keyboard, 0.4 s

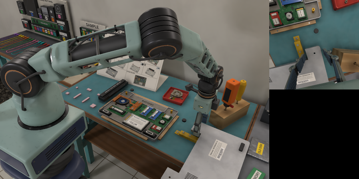R 274 663 687, 5 99 9, 57 -10 81, 74. Base. Camera 709, -1 56 83, 100 2 0

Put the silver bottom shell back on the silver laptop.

> f1 x40
